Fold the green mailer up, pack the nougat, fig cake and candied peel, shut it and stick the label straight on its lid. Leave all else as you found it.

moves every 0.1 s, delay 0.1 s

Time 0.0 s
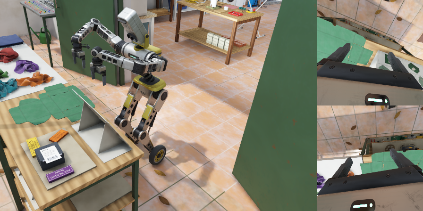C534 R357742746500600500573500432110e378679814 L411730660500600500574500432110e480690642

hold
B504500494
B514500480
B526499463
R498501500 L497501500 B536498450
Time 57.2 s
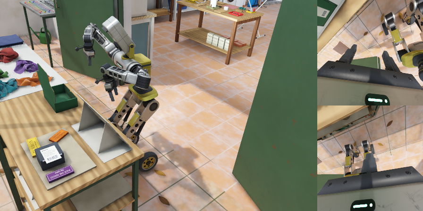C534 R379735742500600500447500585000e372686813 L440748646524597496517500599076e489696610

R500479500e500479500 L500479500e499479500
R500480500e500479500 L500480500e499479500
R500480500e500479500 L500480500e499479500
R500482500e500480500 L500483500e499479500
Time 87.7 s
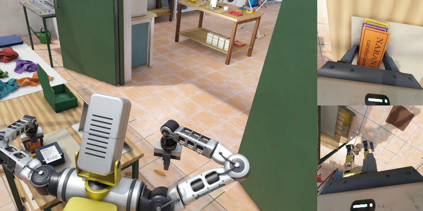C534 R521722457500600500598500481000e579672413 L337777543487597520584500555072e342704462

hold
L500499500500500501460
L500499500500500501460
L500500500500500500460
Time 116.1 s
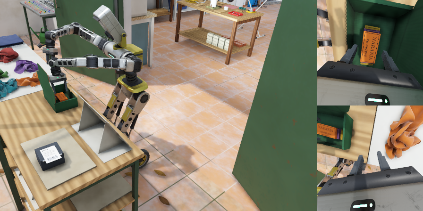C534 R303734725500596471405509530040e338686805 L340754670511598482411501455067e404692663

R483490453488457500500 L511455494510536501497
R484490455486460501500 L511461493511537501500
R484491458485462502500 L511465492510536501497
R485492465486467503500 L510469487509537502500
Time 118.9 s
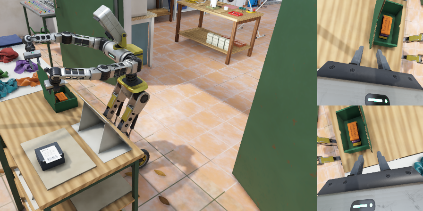C534 R294732695532584456418501442035e331694765 L347732620469584545581499558035e425699632

R506521486 L493521511500499499500
R505518489500499500500 L495517509
R504513492500499499500 L496513507501499500500
R502506496 L498507503
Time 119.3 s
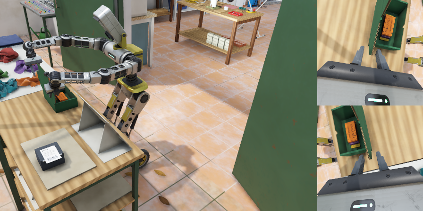C534 R296740689534584457419502441035e331698762 L344740624469584545580498559035e426704631

R501502499
hold
R500500500500500500465 L500500500500500500465
hold
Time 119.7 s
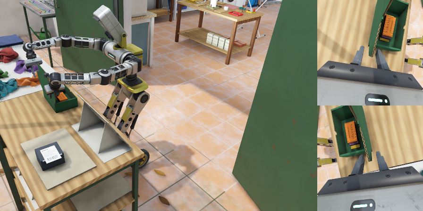C534 R297740689534584457419502441024e331698762 L344740625469584545580498560024e426704630

hold
hold
R500500500500502500500 L500500500500499500500
R502500501501508501500 L502500502499492500500
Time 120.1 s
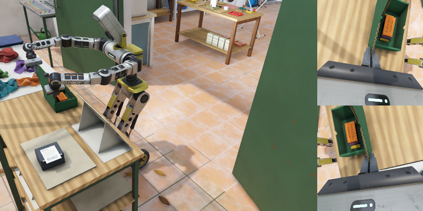C534 R297740689534584457419503442002e331698763 L344740625469584545580498560002e426704630

R504500503500514501500e497489531 L504500504499485500500
R507500504500517501500e498489535 L506500505499483500500
R507500504500518501500 L505500506500483500500
R507500503500518500500 L505500506500482499500e523496489
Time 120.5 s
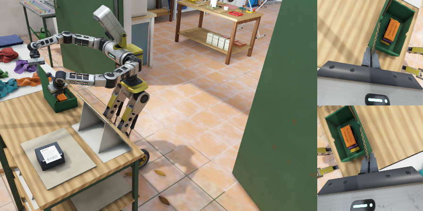C534 R299740691521584450407501463002e330694777 L346740627458584535563499578002e439706622

R507500503500517500500 L505500507500482500500
R508500502500517501500 L505501507499483500500
R508500502500518501500 L504501507499483500500
R508500501500518501500 L504501508499482500500
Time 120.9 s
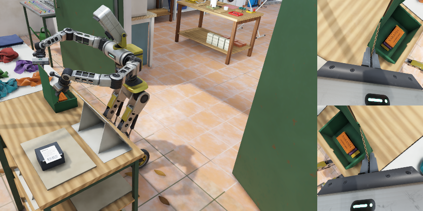C534 R303740692505584445401500490002e332691787 L348740630449583521540501592002e448704619

R508500501500518501500 L503501508499482500500
R508501500499517501500 L503501508499483501500
R508501500499517501500 L503501508499483501500
R508501500499518501500 L502502508500482501500
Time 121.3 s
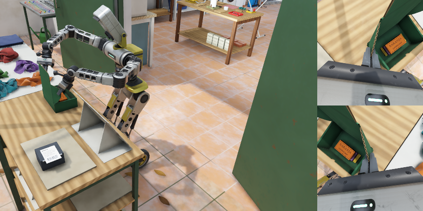C534 R307741692489582444401498517002e333686791 L350740633443582505513503599002e452702618

R508501499499518501500 L502502508500482501500
R508501499499517501500e503491498 L501502508499482502500
R509502499498517501500e502494496 L501502509499482502500e493492502
R509502498498518501500e500496494 L501502509500483502500e491492504
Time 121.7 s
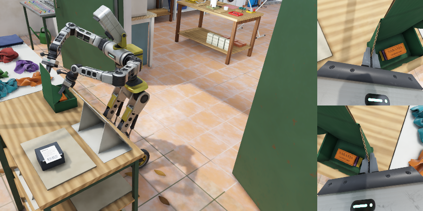C534 R310741691472580447409497542002e335682791 L350741637441580488486504599002e450699618

R508502498498518501500e498500491 L500502508500483502500
R508502497497518501500 L500503508499482503500
R507502497497517501500 L499503508499482504500
R507502497496517501500 L499503508500483504500
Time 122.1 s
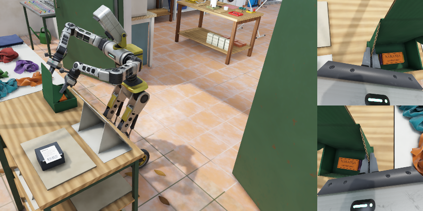C534 R314742690457577453424497565002e334682786 L350742641442576472460503591002e445697620

R507502496496518501500 L499503508500483504500
R507502496496518502500 L498503508500482505500
R506503497495516502500 L499503507500484505500
R505504500495510504500 L501505506498491506500
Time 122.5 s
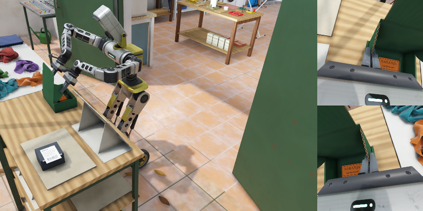C534 R317743689443572460444501583002e334681778 L350743644445572457437499578002e437698624

R505505502495504506500 L503506504496497507500
R505506504495501507500e499504499 L505506504495499507500
R505506504495500507500e499504499 L505507503495500507500
R504506504495500507500 L505507503494500507500
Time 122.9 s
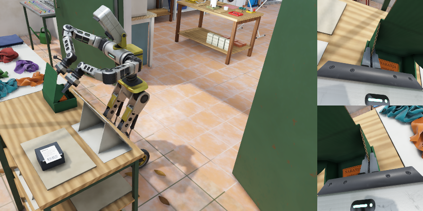C534 R319745690434561456446503584002e333683777 L351745646439561450436498577002e436701624

R504507503495500507500 L505507503494499507500
R504507503495500507500 L504507503495499507500
R504506503496501507500 L504507503495500507500e498506501
R503504502497501504500 L503504502497500504500e498501501
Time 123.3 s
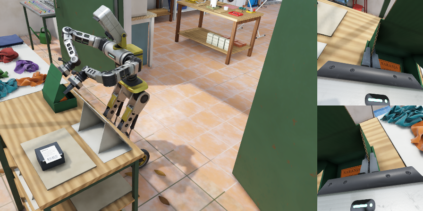C534 R321748691428549451445503584002e332689776 L353748648432549445436497577002e436704624

hold
hold
hold
R500500500501500500518 L500501500
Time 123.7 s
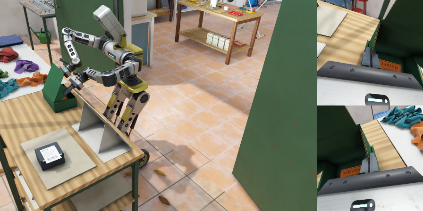C534 R321748691427548451446504584002e331689775 L353748648432548445436497577002e436704624

hold
hold
hold
R501498501
R509487510503497500500
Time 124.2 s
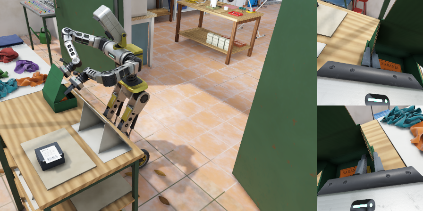C534 R321748691427548451446503584020e331688775 L353748648432548445436497577002e436704624

R515476519506493501505
R508476519509490502500
R495481515512488502503e508493540
R489483512513486502500e508500541
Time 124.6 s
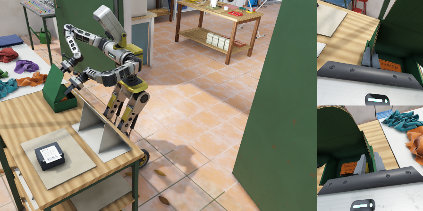C534 R325739698432552448436493577029e334683790 L353748648432548445436497577002e436704624

R488483510513486502503e508503535
R488482506513486502500e508499525
R488482501513486502504
R487482496513486502500
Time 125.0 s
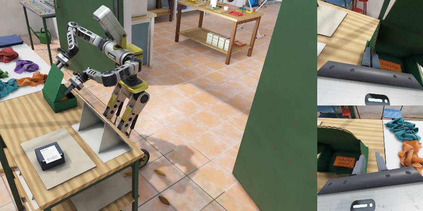C534 R319731702442561446422478558036e338682801 L353748648432548445436497577002e436704624

R487483493513487503503
R488482491513487503500
R488481490513486502504
R488481491513486502500
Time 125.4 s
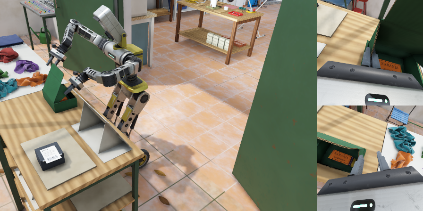C534 R314723699451570448413465535043e339676798 L353748648432548445436497577002e436704624

R489482490513486503503
R492484488513486503500
R496487485513486502503
R502490481513486502500
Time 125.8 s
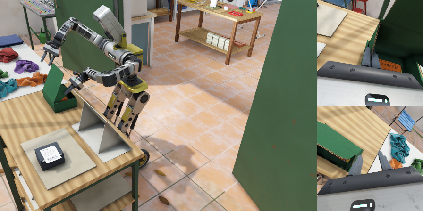C534 R310716694459578453410458508049e340671790 L353748648432548445436497577002e436704624

R507492477513486503504
R510493476513486503500e505488464
R512495475513487503503
R515495472513487503500
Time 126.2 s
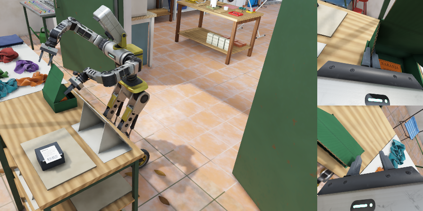C534 R313712684465586462412456480056e341667774 L353748648432548445436497577002e436705624

R519497468513486502503
R526500464512487502500
R531502462511488502500
R528502467509490502500
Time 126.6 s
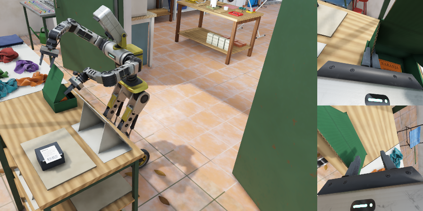C534 R323711669469591473421460455058e347666753 L353748648432548445436497577002e436705624

R522502476506493502500
R517505492503496501500
R514508505501499500500
R511508510501500498500e499495508
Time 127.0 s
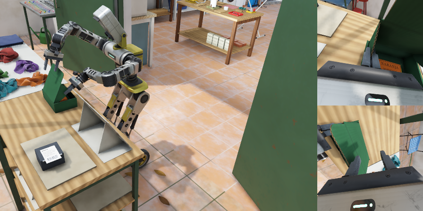C534 R333713661470593478426463444058e350666746 L353748648432548445436497577002e436705624

R511509509502500497500
R512513509503500496503
R512518509504500494503
R510523507505500493500
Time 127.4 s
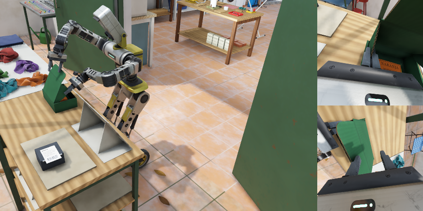C534 R337717665474594480424467443060e349666748 L354749648431548445436497577003e436705624

R506526505505500494500
R502527502505500494500
R498527499505500494495
R496524497504500495500
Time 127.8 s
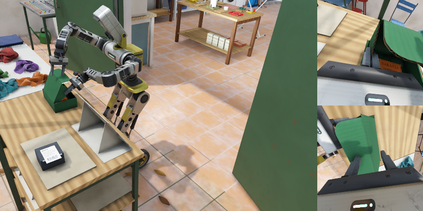C534 R340727667483598487422479441055e347671745 L354749648432548445436497577002e436705624

R494521496504500496496
R495517497506500493500
R496513497508500489496
R497511498510500487500
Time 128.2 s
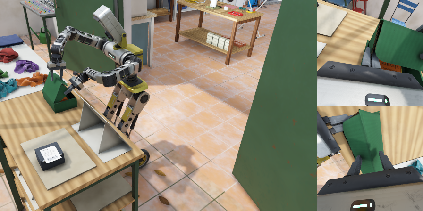C534 R338734665494600495420492440047e347678739 L354749648432549445436497576002e435705624

R497510498509500488500
R498507498505500493500
hold
hold
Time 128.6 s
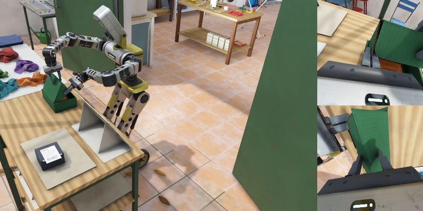C534 R337736665508599506421510440048e349683732 L353748648432549445436497576002e435705624

hold
L500500500500500501514
hold
L500500500
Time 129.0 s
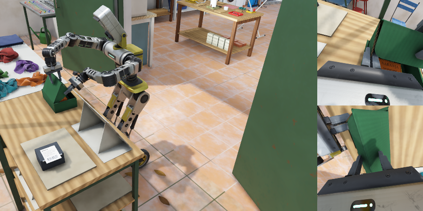C534 R337736665508599506421510440048e349683732 L353748648432548445435497576017e436705624

hold
L506497505501501500500
L518490514504504499500
L522488517508508499500
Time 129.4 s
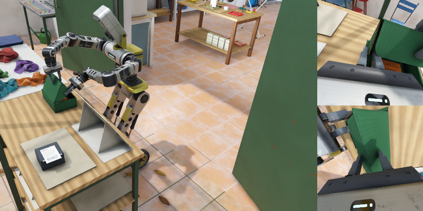C534 R337736665508599506421510440048e349683732 L356747649431549446437496577017e438704623

L518495511511511499500
L512502504512513498497
L510504502512514498497e541498487
L510504502512514499500
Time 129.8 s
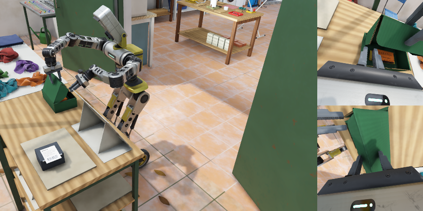C534 R337736665508599506421510440048e349683732 L363745654425558468451484585013e454703617

L510503501512514499500
L510504501512514498500
L510503502512514498500
L510504503513514499500
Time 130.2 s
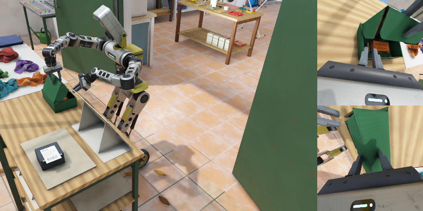C534 R337736665508599506421510440048e349683732 L368747655423563496469468590013e470703615

L510505503513514499500
L508510508512513499495
L504518515510512499500e502501500
R500505501498500503500 L499528523509510499487
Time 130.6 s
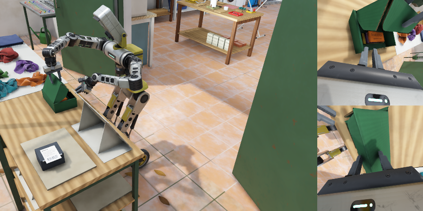C534 R337736665508599506421510440048e349683732 L372750657425562523487452587006e477704615

R503509504495500507500 L493535529507508500500
R506512507492500511500 L487535525504505500500
R508515509491500513500 L482527515
R509517509490500514500 L484516507
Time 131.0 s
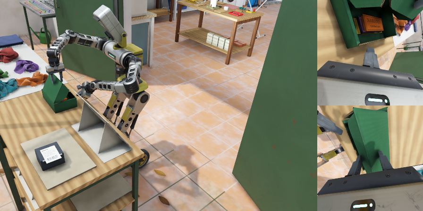C534 R340739667496600497421495439048e345677742 L368764668429560536495445583000e466712615

R508518509489500514500e498484520 L492506502
R507519508489500514500
R506519507490500514500
R505519506490500513500
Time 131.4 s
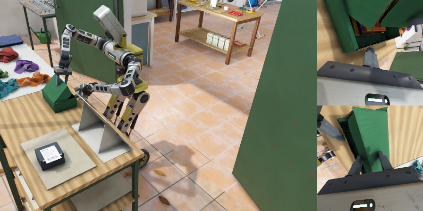C534 R344746670474595480425467442048e345671749 L365767669429560536495445583000e464714615

R504519505490500513500
R504518504491500512500
R503516503492501511500
R502513502495500507497
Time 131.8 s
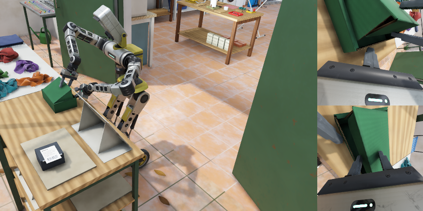C534 R346753672457584466434445449048e348669746 L365767669429560536495445583000e464714615

R501507501499500501500
R501503501504500495505
R502502503509500489500e499500503
R504502504511500486511
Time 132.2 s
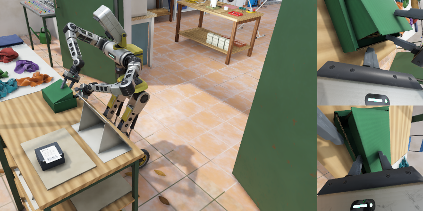C534 R347756673458584467433446448053e347669746 L365767669429560536495445583000e464714615

R504501503511500485500
R505501503511500485508 L507495497500500499500e505489499
R507503504512500485500 L520486493500500498500
R507504504512500485507 L526480487499498495500
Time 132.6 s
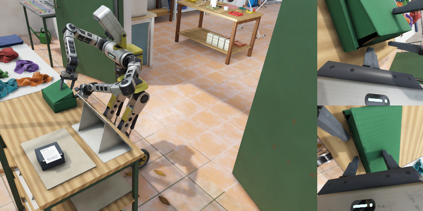C534 R349756674477596482424471442069e344673747 L367765668429561536495445583000e468709615

R507506505512500485500 L524480479497497491500
R505508504510499487500 L520483474496496488500
R504510503507499490500 L519484473496496487500
R503510501504500494500 L516486476497496488500
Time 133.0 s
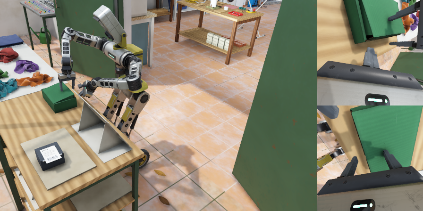C534 R351759676497600498421496439076e342681744 L377757658437572529483450585000e478701615

R502510501 L512489480498497490500
R500508500 L508493487498498494500
R500507500 L503496494
R500498500 L500499499500500499500
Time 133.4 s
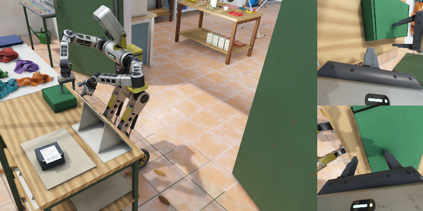C534 R351762676500600500421500439075e342683743 L382753651444579524474456586000e481699616

R500483500
R500479500
R500488500
hold
